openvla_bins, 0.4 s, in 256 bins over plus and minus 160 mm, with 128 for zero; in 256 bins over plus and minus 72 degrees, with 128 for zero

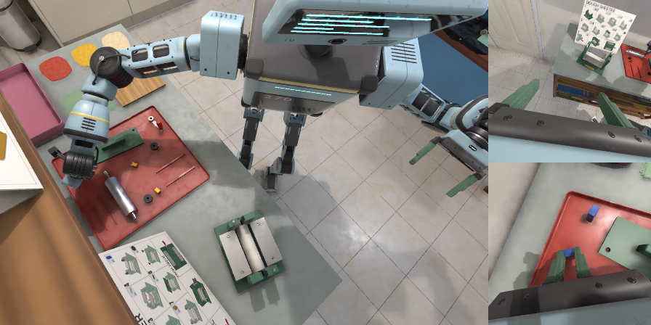R -596 47 915, -54 20 82, 30 -86 41, 19. L 510 38 686, -63 71 31, -67 -70 23, 110. Base. Camera 947, 9 -40 -91

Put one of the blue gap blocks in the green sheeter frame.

151 121 94 124 124 115 0 128 128 128 128 128 128 255 128 128 128
